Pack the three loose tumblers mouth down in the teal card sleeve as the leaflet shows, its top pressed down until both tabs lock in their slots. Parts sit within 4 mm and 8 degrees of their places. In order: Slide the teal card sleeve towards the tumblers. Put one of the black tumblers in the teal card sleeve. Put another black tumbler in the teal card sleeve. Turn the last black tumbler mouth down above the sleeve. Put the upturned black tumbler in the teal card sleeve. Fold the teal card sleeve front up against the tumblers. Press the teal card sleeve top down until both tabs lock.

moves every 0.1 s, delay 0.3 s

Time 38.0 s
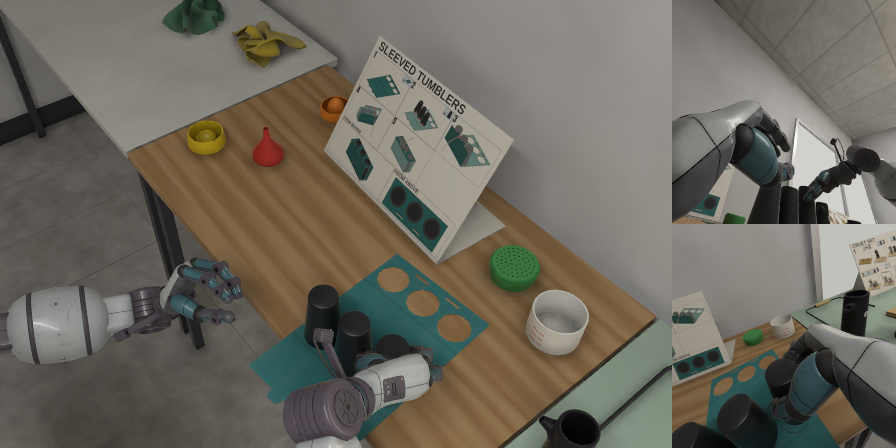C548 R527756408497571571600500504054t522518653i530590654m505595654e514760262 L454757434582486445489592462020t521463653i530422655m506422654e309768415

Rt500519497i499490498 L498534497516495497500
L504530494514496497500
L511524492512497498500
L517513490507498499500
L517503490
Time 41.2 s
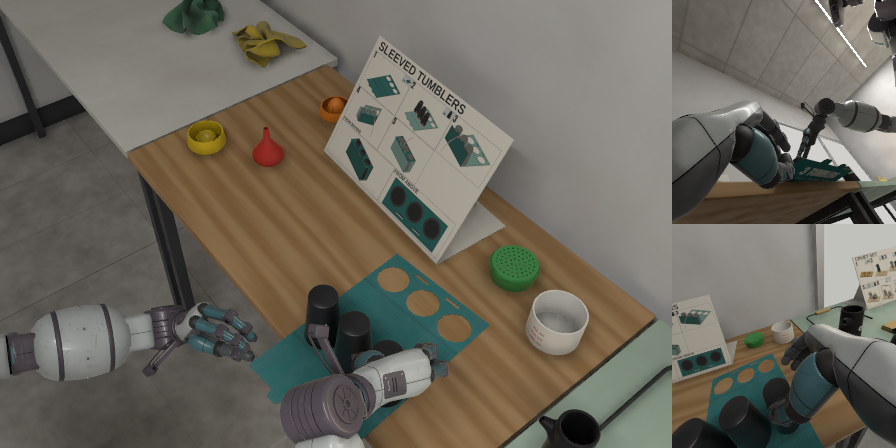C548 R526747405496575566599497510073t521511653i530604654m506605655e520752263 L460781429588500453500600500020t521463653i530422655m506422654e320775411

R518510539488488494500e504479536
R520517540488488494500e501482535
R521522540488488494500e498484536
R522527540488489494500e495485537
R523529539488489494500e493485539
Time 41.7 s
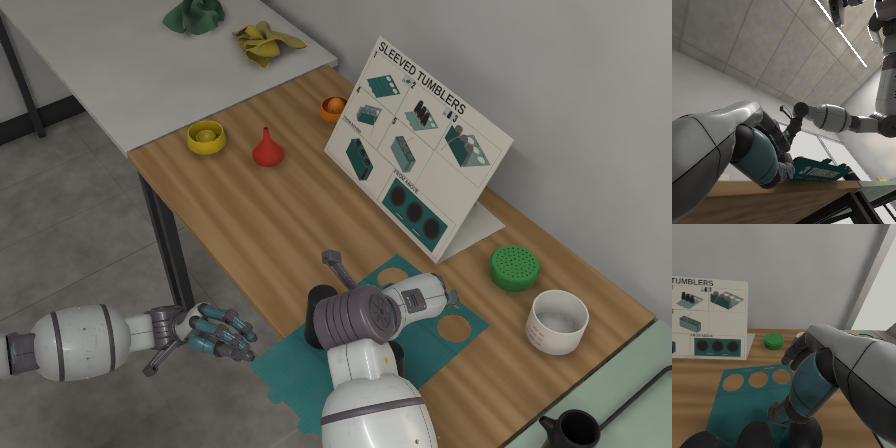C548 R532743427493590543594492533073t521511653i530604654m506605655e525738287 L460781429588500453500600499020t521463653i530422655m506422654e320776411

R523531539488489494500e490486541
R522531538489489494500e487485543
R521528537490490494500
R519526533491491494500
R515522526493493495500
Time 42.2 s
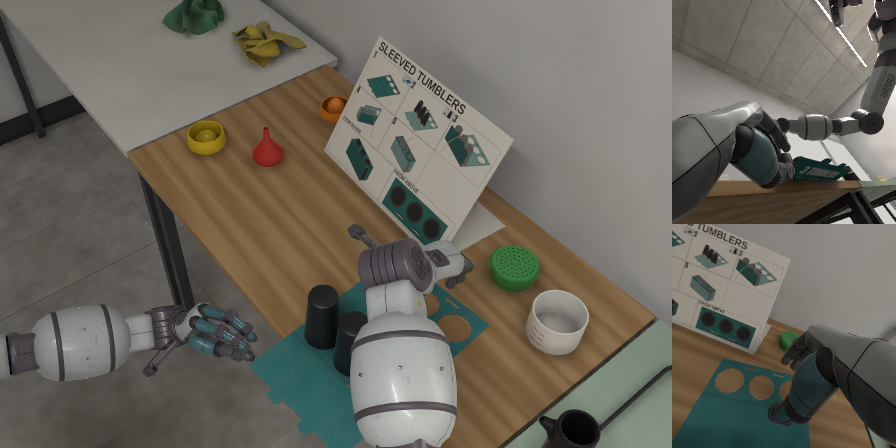C548 R544758447495598519583494555073t521511653i530604654m506605655e522729309 L460781429588500453500600499020t521463653i530422655m506422654e320776411

R511516518495495496500
R506508509498497497500
hold
hold
hold
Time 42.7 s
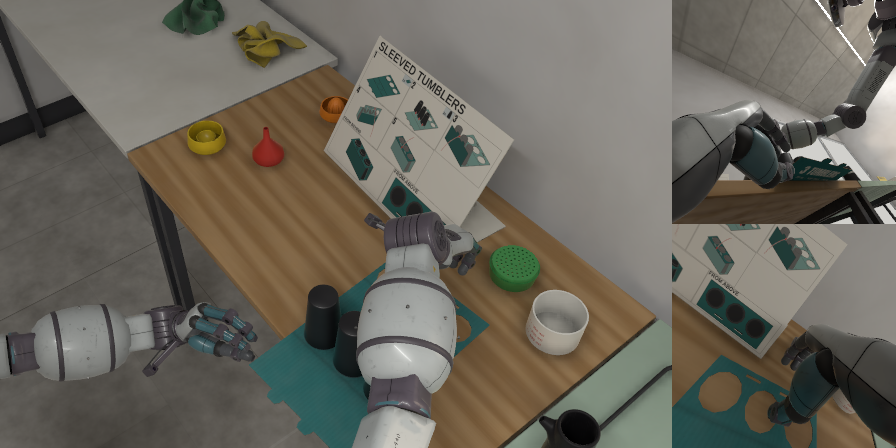C548 R553770462501600501573498569073t521511653i530604654m506605655e512721330 L460781429588500453500600499020t521463653i530422655m506422654e320776411

R500502500
hold
hold
hold
Ri500501500
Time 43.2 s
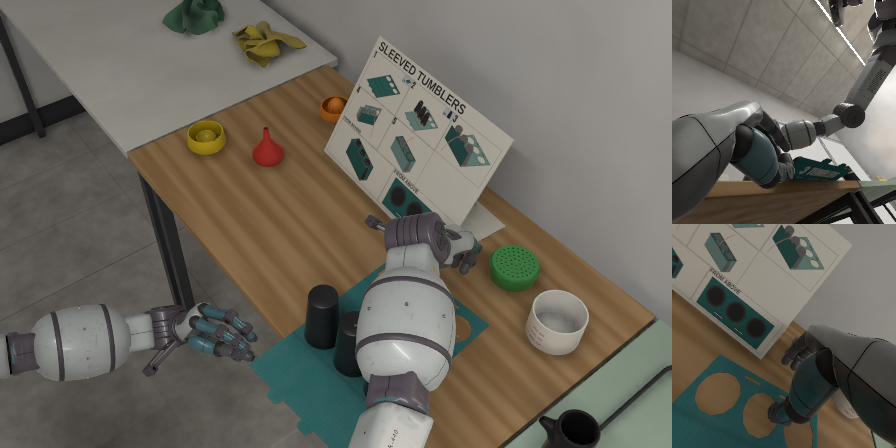C548 R554771463503600502572497569073t521511653i530604654m506605655e512721330 L460781429588500453500600500020t521463653i530422655m506422654e320776411

Rt500497500i499504501m500494498
R500500500t500490501i496512501m500477487
Rt500482500i493519500m501455464
Rt500480499i493518498m502459447
Rt500486498i495511497m502477455
Ri498505498
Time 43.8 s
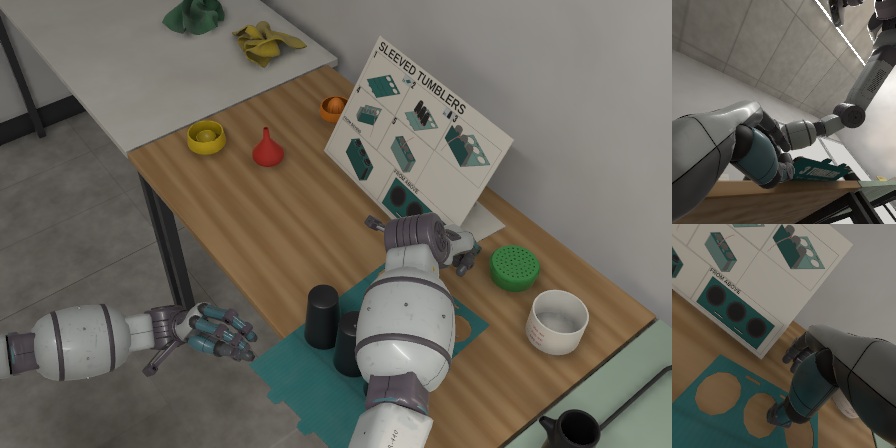C548 R554771463503600502572497569076t521504654i527614656m506588646e512722330 L460781429588500453500600500020t521463653i530422655m506422654e320776411

hold
hold
Rt500501501i500498501m500500499 L507501494501500500500t500499500i500502500m500501500
Rt500504501i500494501 L515502487t500497499i500503499
Rt500508501i500491501 L518501487t501486496i500509497m500504498
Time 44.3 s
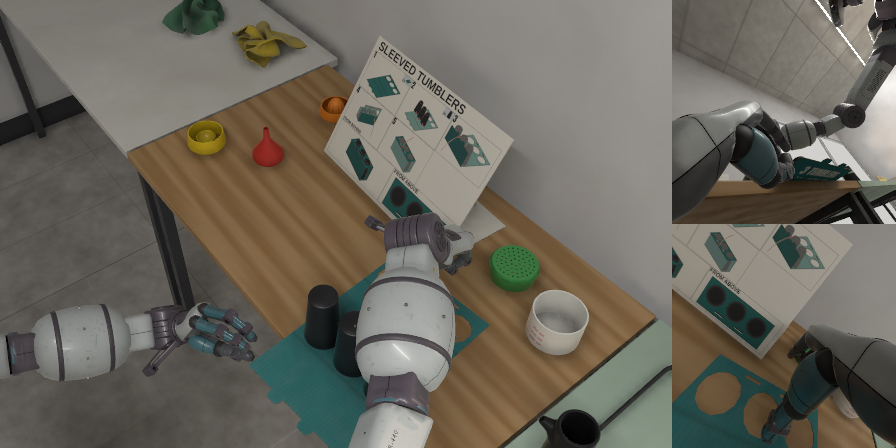C548 R554771463503600502572497569084t521487652i521627654m508555594e512722330 L460781429588500453500600500020t521463653i530422655m506422654e320776411

Rt501510501i500490500 L516501490t500498500i500503500m500502500
Rt501511501i500491500 L509500495t500500501i500501501m500503501
Ri500491500 Lt499503502i500500501
Rt500504499i500490500 Lt500499501i500504500m500504500
Rt499502498i500489494 L500500500t500497501m500505500
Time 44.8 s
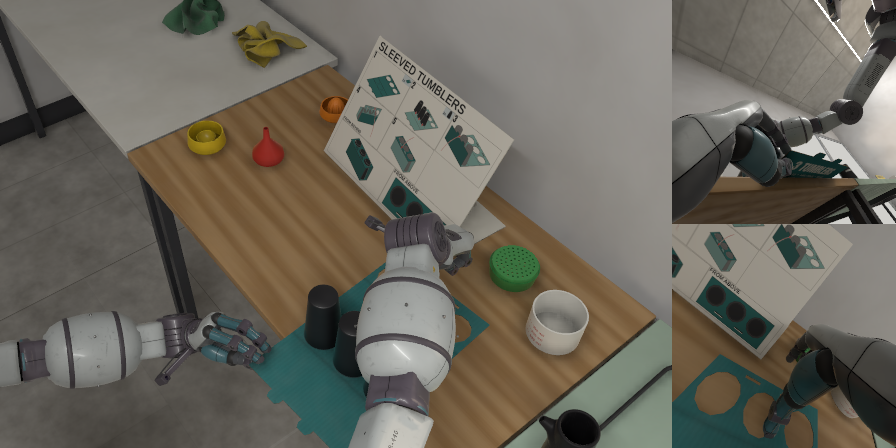C548 R554771463503600502572497569070t521495653i522615655m508555593e512722330 L467782424588500453500600500009t522456652i530427654m506425654e325778409

Rt499506499i501489488 Lt500496500i500504500m500505500
Rt499509500i502491484 Lt500495500i500504500m500505500
Rt500509498i502492486 Lt500495500i500504500m500505500
Rt501510492i502491492 Lt500496500i500504500m500504500
Rt503511484i502491497 L500497500497500503500t501491497i500505498m500502499
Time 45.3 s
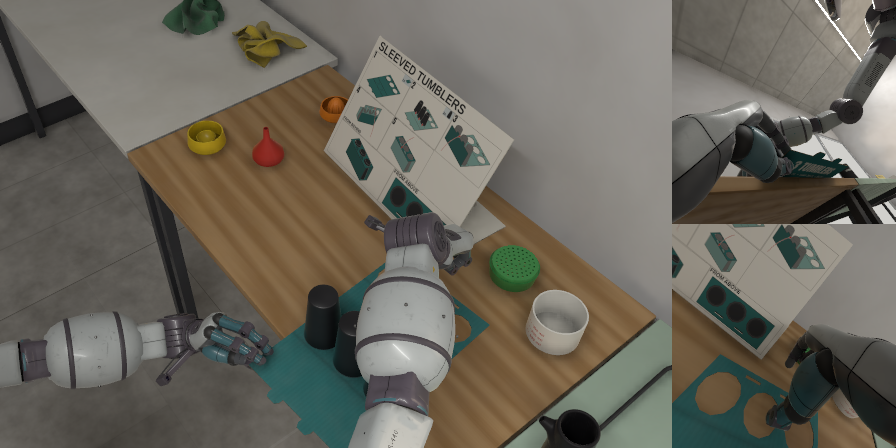C548 R554771463503600502572497569050t521506653i522597646m508555593e512722330 L467781424588500453500600500003t522455653i530431654m506431655e325778409

Rt503510482i501495500 L500494500494500506500t502478491i499513494m500506496
Rt501509488i500495501 L500490500491500509500t504467484i499520490m501510494
Rt500509495i500496501 L501488501488500512500t504467484i499521490m501511494
Rt500509499i500496500 L501487501487500513500i499522490m501512494
Rt500507499 L501488502488499514500
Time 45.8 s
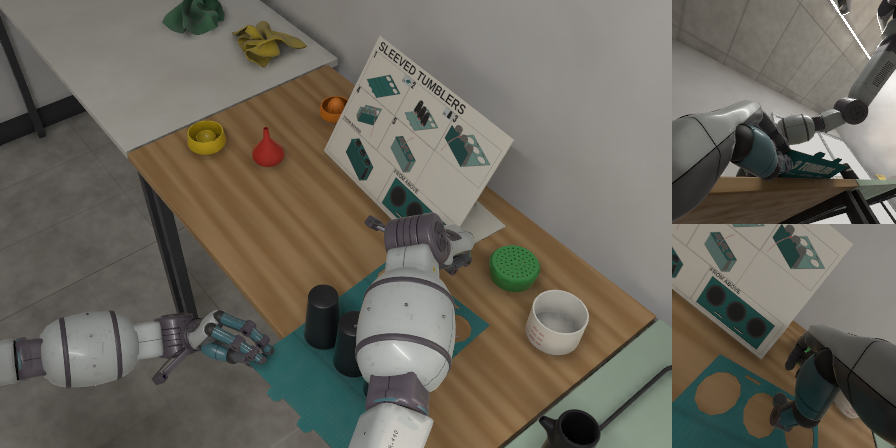C548 R554771463503600502572497569026t524523636i526585635m508555593e512722330 L468780424588503453494600494000t522451653i530434654m506434654e323777410

Rt500503499 L502488503488499514500
Rt500501500 L503488503487500513500
Rt500502500 L504488504487500513500
Rt500501500i500497499m500500499 L504489505487499514500
Ri500500499m500499500 L505489505487499514500
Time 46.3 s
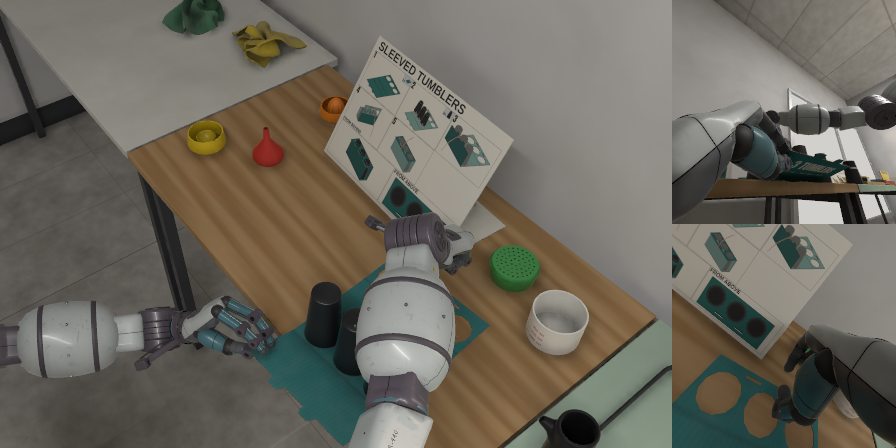C548 R554771463503600502572497569014t524534633i526581636m508555593e512722330 L469773425586513451470591471000t522451653i530436654m506433654e313770414

Rt500501500i500501500m500500501 L505490505487500514500
Rm500500501 L506490506488500514500
L506490507488500514500
L507491507487499514500
L507492507487499513500
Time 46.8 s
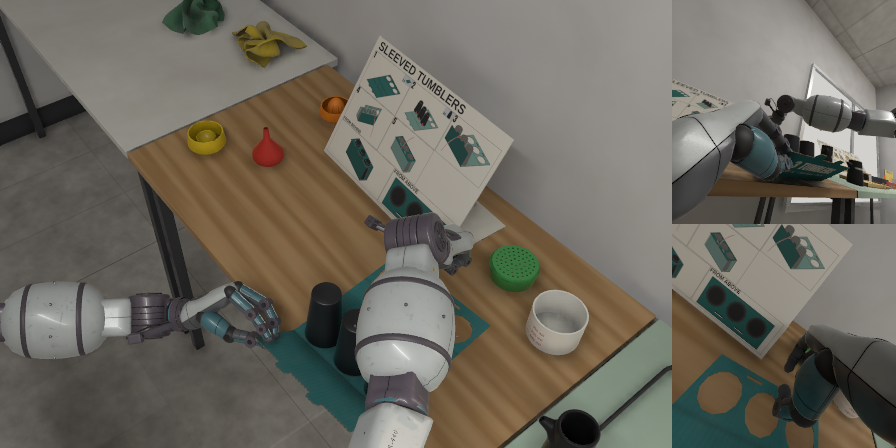C548 R554771463503600502572497569012t524535633i526581635m508554593e512722330 L471768427582522447449571451000t521451653i530436654m506433654e307760421

L507492507488500513500
L508492508488500514500
L508494509488500514500
R500501500 L508495509488500514500
R500505500 L507496508489500513500
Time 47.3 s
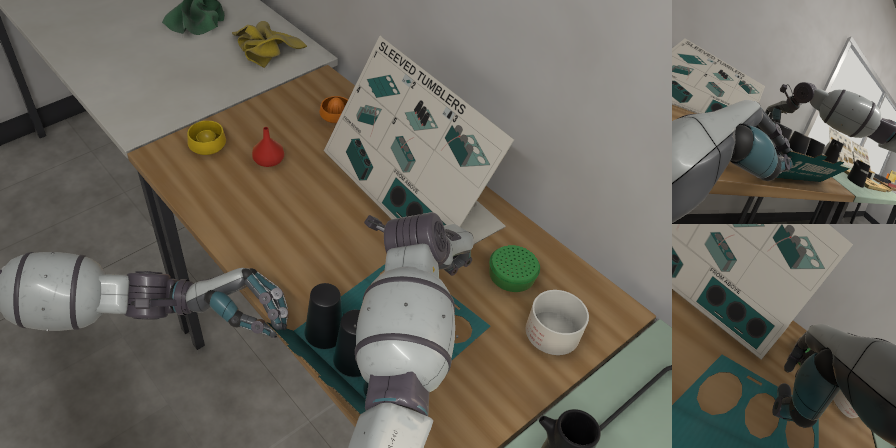C548 R554771463503600502572497569012t524535633i526581635m508554593e512722330 L475763431576527441435543438000t521451653i530436654m506433654e307746432

R500510501 L506497507491500511500
R500512501 L506498506492500510500
R500511501 L506498507492499510500
R501510500 L506498507492500509500
R500511500 L505499506493500509500
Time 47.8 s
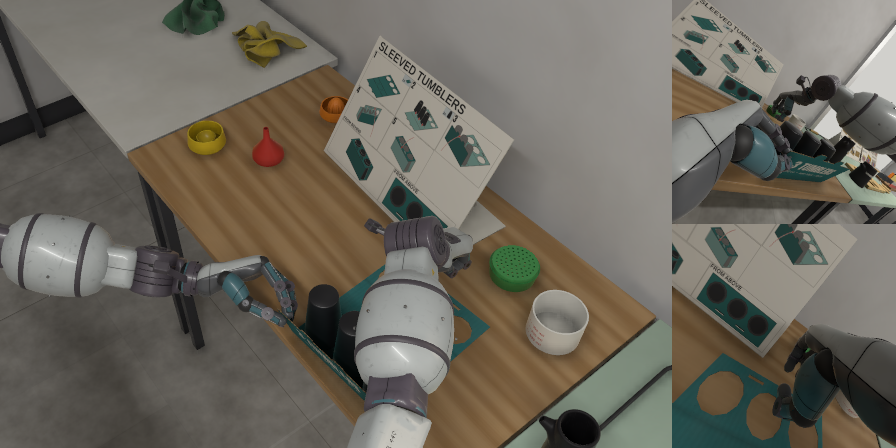C548 R553774463503600502572497569012t524535633i526581635m508554593e511722331 L479762435569530434429514431000t521451653i530436654m506433654e313725445

R500513501 L505500505494500508500t505467484i498519490m500513493
R500514501501500499500 L504502504495500506500
R500510500 L502502502497500504500
hold
hold
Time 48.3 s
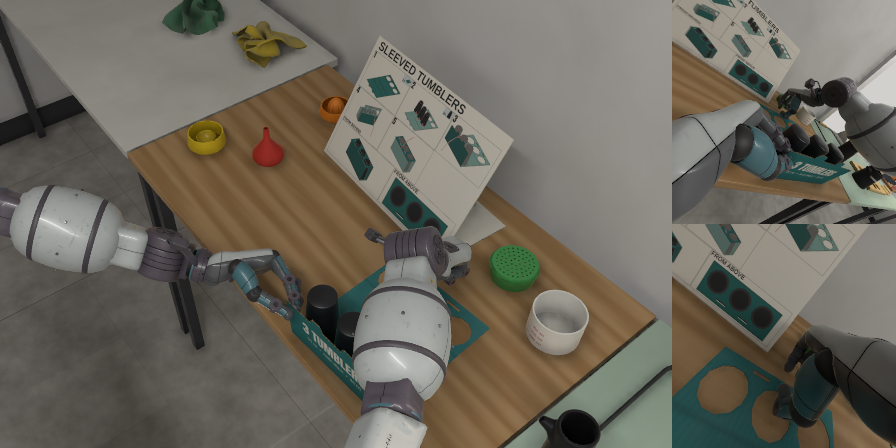C548 R554781463503600502572497569012t524535633i526581635m508554593e509725331 L482761438565530430428494431000t522451653i532437654m505433654e320707452

hold
R500500501
hold
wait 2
R500501499
R500504497500502500500 Lt506466484m502514493
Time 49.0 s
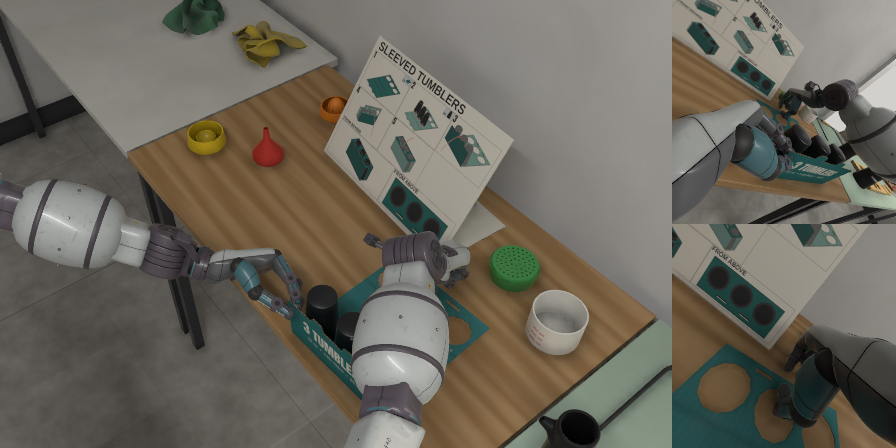C548 R554782463504600502572496569012t524535633i526581635m508554593e509727331 L482761438564531430429491431000t522451653i534437653m505433654e322703453

R501507496
R501508498
R500507500
R500506500
hold
R500505500
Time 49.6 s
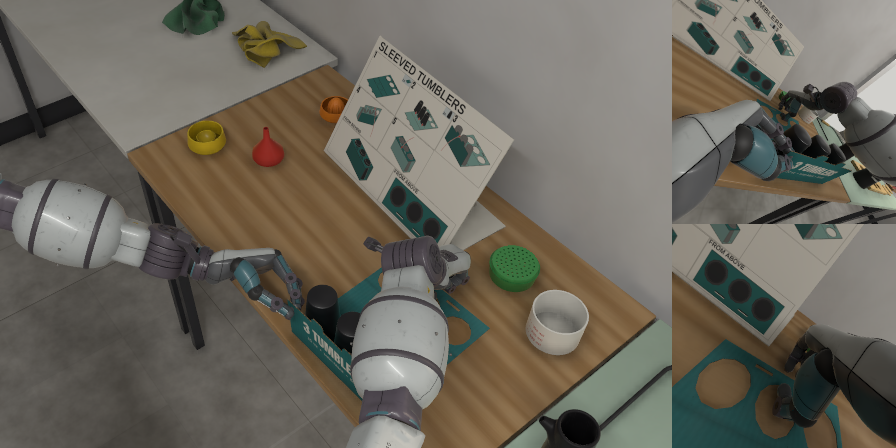C548 R554784462504600502573496568012t524536633i526581635m508554593e509728330 L482761438564531430429491431000t522451653i534437653m505433654e322703453

Rt500503501i500497500
Rt500504501i500495500
hold
Rt501497500i501495500 Lt506466484i495519490
Ri501495500
hold
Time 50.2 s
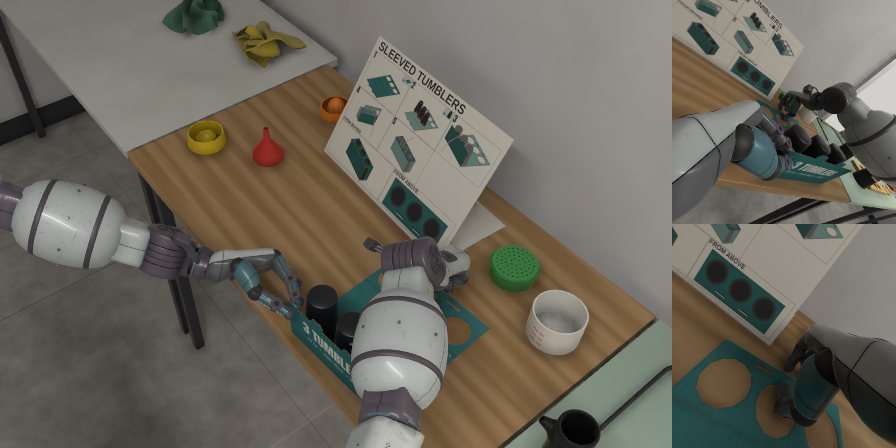C548 R554785462504600502573496568008t524538633i526579635m508554593e509728330 L482761438564531430429491431000t522451653i534437653m505433654e322703453

R500504500t500499501i499500500m500500499 Lt507466484i498518491m502515492
Rt500503500i500499499m500500497
Ri500498499m500499496
Rt501504500i501496499m500500496 Li497519491m499514493
Rm500500496
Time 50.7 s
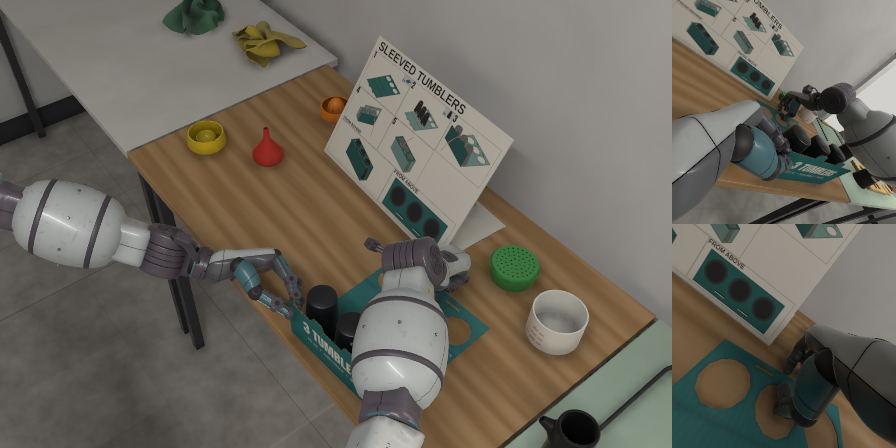C548 R554785462504600503573495568007t524536632i527574635m508554593e509728330 L482761438564531430428491431000t522451653i531437653m506433654e322703453

Rt501504499m500500496
Li502517492m500514492
R500504500i500495498m500500497
R500501500501500499500
R500497500503500497500
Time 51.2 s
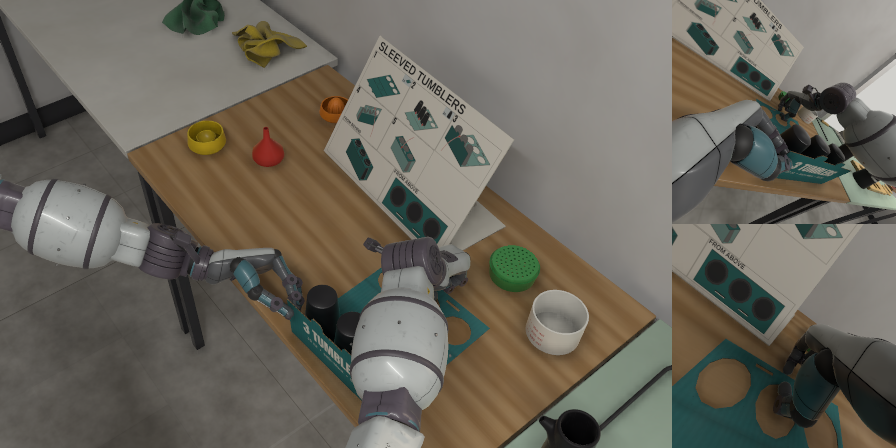C548 R554785462504600503573495568006t524538633i527574635m509554587e509728330 L482761438564531430428491431000t521451653i525436653m506433654e322703453

R500492499505500495500
R499487498506501493500
R498483497507501491500i501496498m500500501
R496480497509500490500
R495478496511500489500
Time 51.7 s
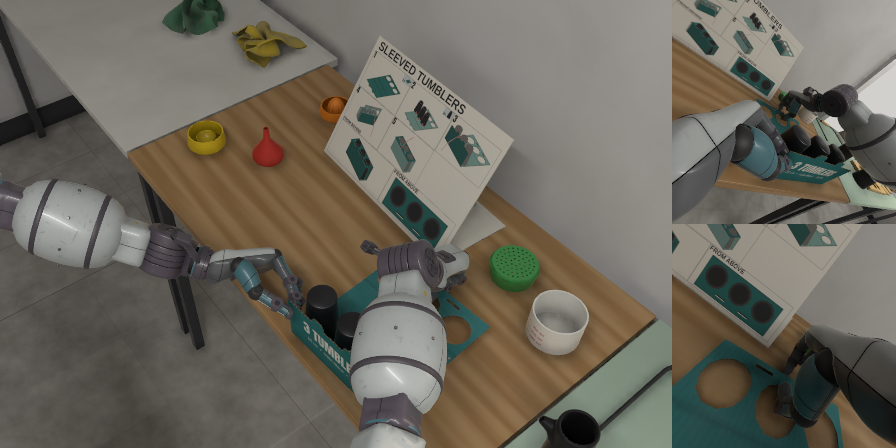C548 R554783462508599507573489568006t524538633i527574635m509554584e511730327 L482761438564531430428491431000t521451653i525436653m506433654e322704453

R493476494511500488500e510508476
R492475493512500487500
R490476492512500487500
R489477490512500487500
R489478490511500487500
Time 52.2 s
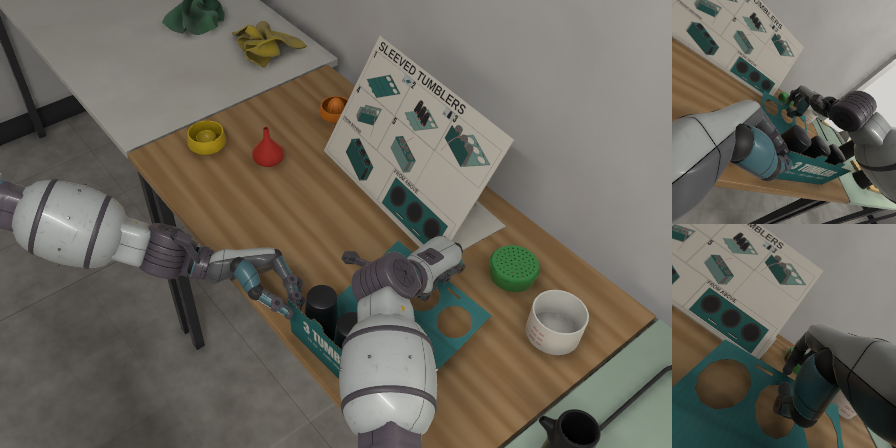C548 R553771461527593524569464563006t524538633i527574635m509554585e516734315 L482761438564531430428491431000t521451653i526436653m506433654e322704453

R489482490510500488500e501512483
R490486492509500490500t500502499i500498499m500500501e500510486 Lt506466484
R492490493508500492500t499500500i500499500m500500501e499509489
R495493496505500494500t500499500i500501500m500500499
R498498498m500500499
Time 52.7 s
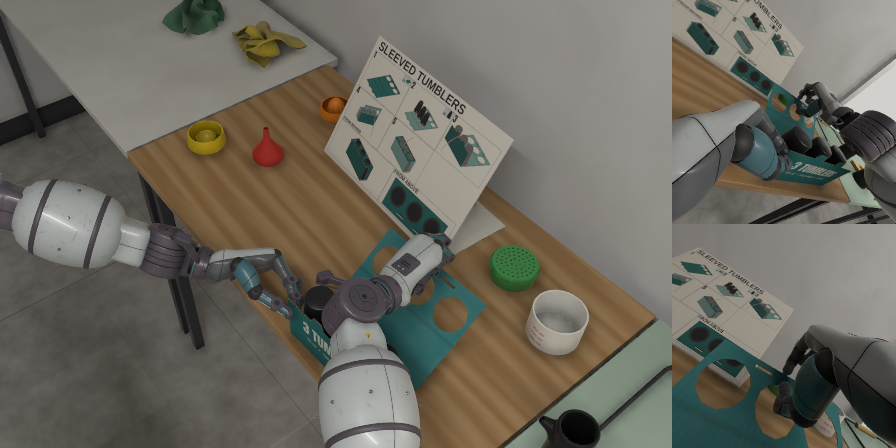C548 R548757456548577543556436552006t524538633i527574635m509554585e518741304 L482761438564531430428491431000t521451653i526436653m506434654e322704453

Rt500498500i500502500
Rt500498500i500502500
R502500502499500502500t500494501i499505500m500500501
R506499506496500505500t501490501i499510500m500500504
R509501509493500508500t500489501i498512500m500500506 L500503501
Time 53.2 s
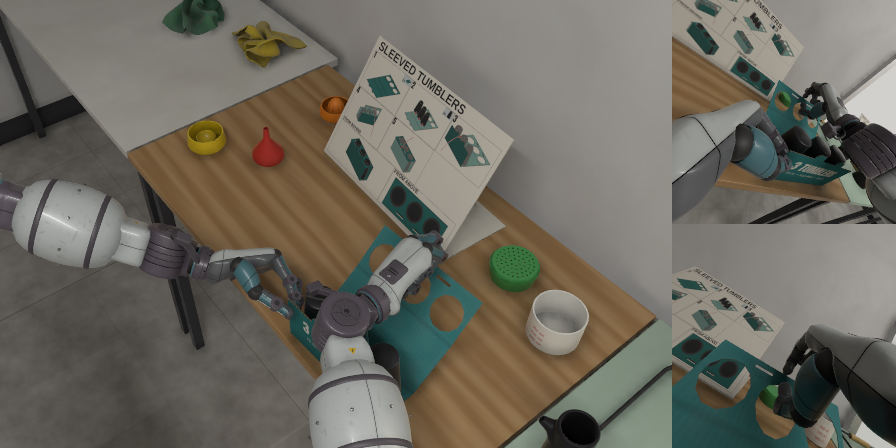C548 R546753454554569548551428547007t524537633i527575635m509554585e517744301 L482761438564531430428491431000t521451653i526436653m506434654e322703453

R510505509490500511500t500492501i499511500m500500506 L501505501499500502500
R509509508488500513500t500497499 L501505502498500503500t505466484i503518492
R507513506488500514500t500500499m500500502e503481516 L501505502498500503500
R506515505488500514500
R505515505488499514500 L500505501
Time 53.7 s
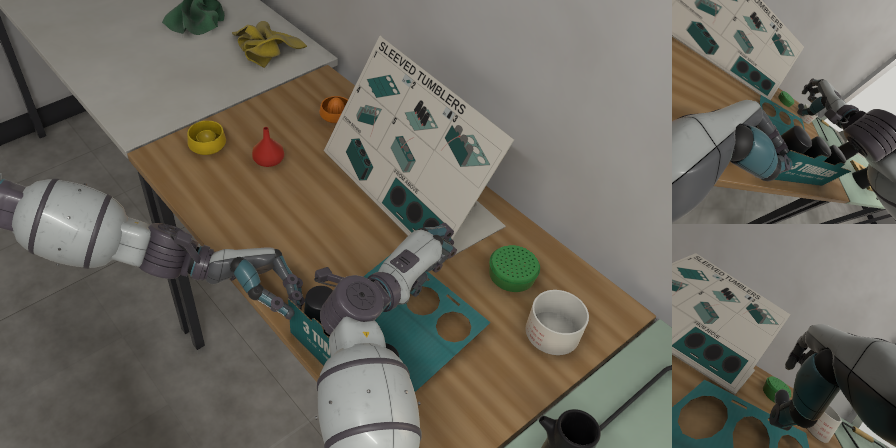C548 R549755457546579541558438553026t524525634i525588636m509554590e518739305 L482761438564531430428490431000t521451653i526436653m506434654e323703453

R505515505488499514500
R506516505488500514500
R506516506488500514500m500500501
R507516506488500514500
R506516506488500513500 Lt504466484
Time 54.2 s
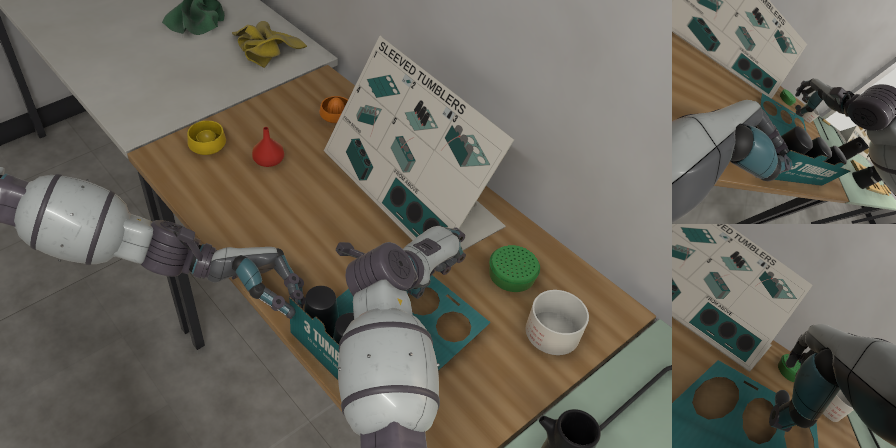C548 R551763459523595521570469564027t524525633i525591636m509554592e518731315 L483761438563530429429488431000t521451653i526436653m506434654e325700454

R505515505489500512500
R505512505491500510500
R504510503493500508500
R502507502496500505500
hold
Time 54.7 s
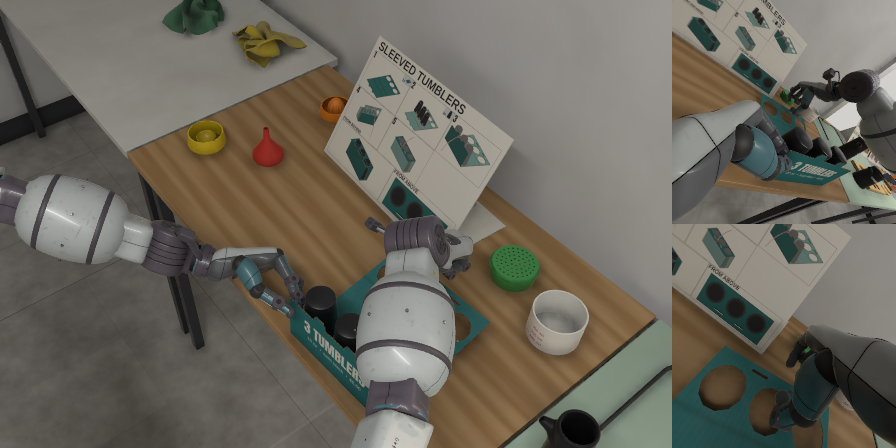C548 R553772461498600499573502568027t524525633i525591636m509554593e511723331 L483761438563530429429488431000t521451653i526436653m506434654e325700454

hold
hold
Lt503467484i503519491
hold
hold
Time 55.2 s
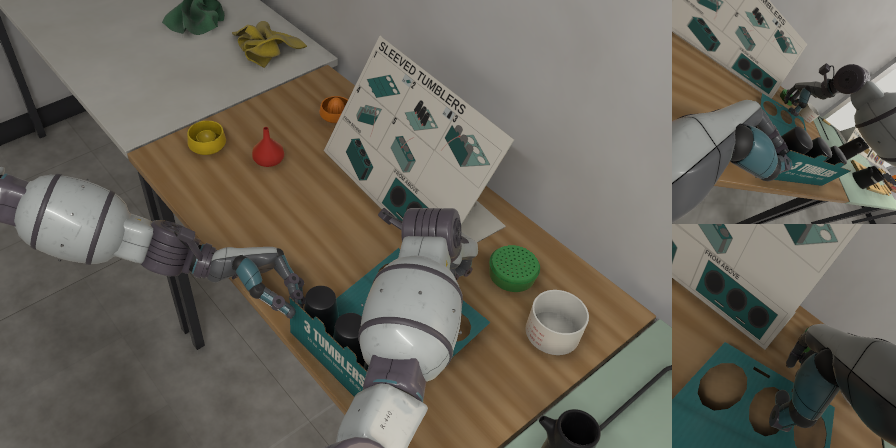C548 R553775461490599492573513567027t524525633i525591636m509554593e507719337 L483761438563530429429488431000t521451653i526436653m506434654e325700454

Li499517492
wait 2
Li497516493
hold
R501501501
hold
R500501501 Lt501467485i499518492
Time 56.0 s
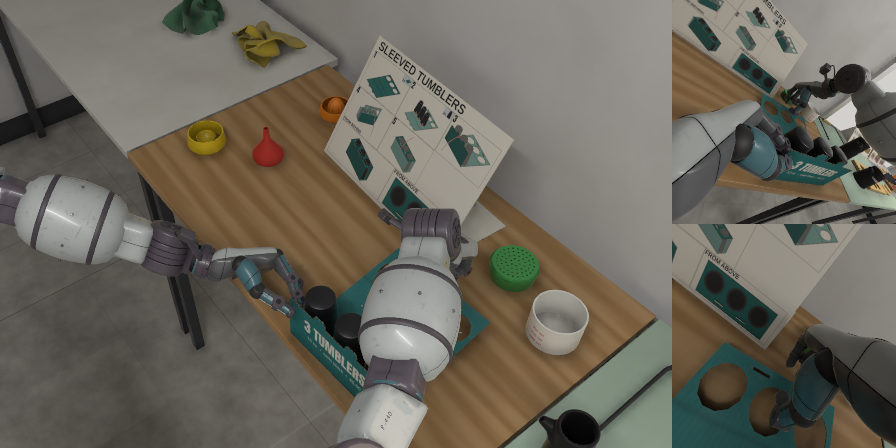C548 R553775461490599492573513567027t524525633i525591636m509554593e507719337 L483762439563531429429487431000t523451652i531436654m506434654e325700454

hold
R500502500499500500500
R499509498497500503500 L499504499501500499500i493514493
R497517497495501505500 L499504498502500498500
R493516494495501505500e496498505 L498505498502500498500
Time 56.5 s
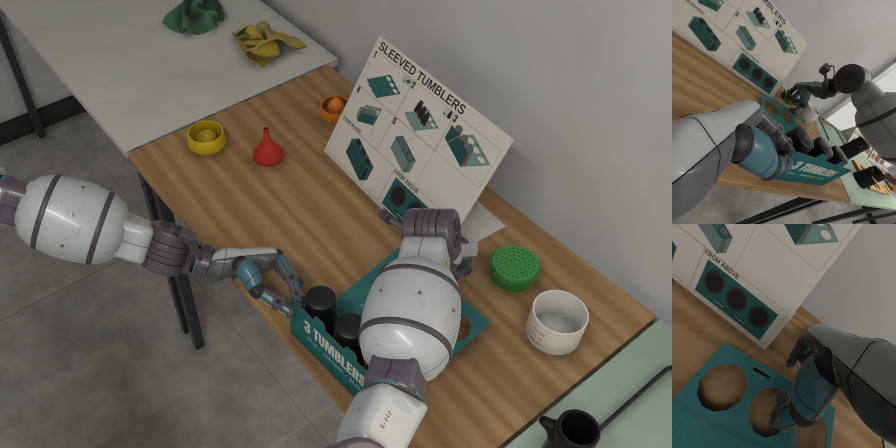C548 R553775461490599492573513567027t524525633i525591636m509554593e507719337 L483762439563531429429487431000t523451653i536437654m506434654e325700454

R490509491496500503500 L498506498502500498500i498518491m501515492
R490498490
R491490490
R494479494 Li502520491
R495474496 L499507500500500501500
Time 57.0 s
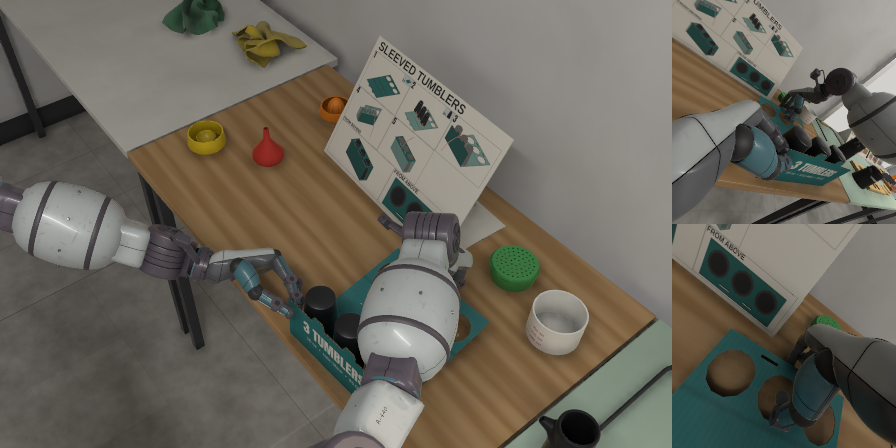C548 R550781457484598485572522566027t524525633i525591636m509554593e505719339 L482761438565530430428493431000t522450652i527435654m505433654e322705453

R493471496501500499500i499500499
R492471493503500497500m500501500 L500505499i496517492
R489470489505500495500
R486469486507500493500e520502470
R481468483507500492500
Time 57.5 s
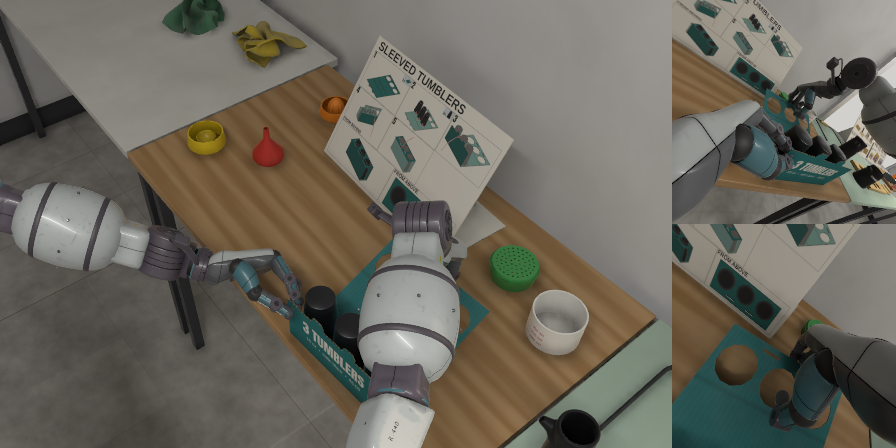C548 R546768454486598486573519566028t524525633i525592635m509554593e511719332 L482762438564531430428493431000t524450653i534436654m505434654e322705453

R477468479507500492500
R474470478i500498499
R474474477501500499500
R475480478501500499500
R476488479503499496500i500497499e508502480
